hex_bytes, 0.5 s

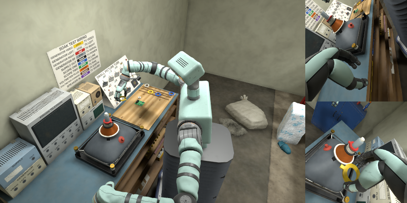R -189 785 999, 0 100 0, -62 0 -79, 42, tips 13 11 104, 21 66 105, 6 65 105. L -178 915 443, 1 100 0, 22 0 -97, 36, tips 13 -15 104, 20 -63 106, 6 -64 105. Base. Camera 1868, 0 63 78, 100 0 0

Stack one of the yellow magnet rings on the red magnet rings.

8F1DC96D97EB7FC81AA968008008008008008008008008007FE8048028008008008D6800800800800800800800800800800800800
